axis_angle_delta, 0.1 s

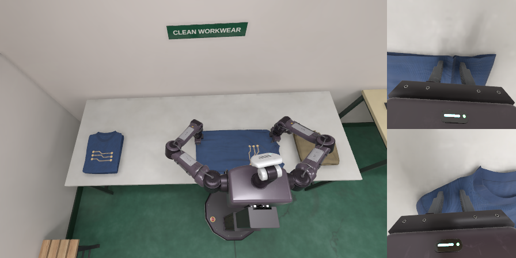R 494 -300 15, 0 0 -100, -100 0 0, 36. L 493 301 14, 0 0 -100, 100 0 0, 37. Base. Camera -144 279 1554, 44 3 -90, -1 -100 -4

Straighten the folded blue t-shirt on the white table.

right position: -0.2 0.0 -0.2; rotation: 0.27 -0.28 -0.92 0.1; gripper: 3.4
left position: -0.3 0.0 -0.3; rotation: 0.96 -0.27 -0.06 0.1; gripper: 3.4
base: 0.0 0.0 0.0
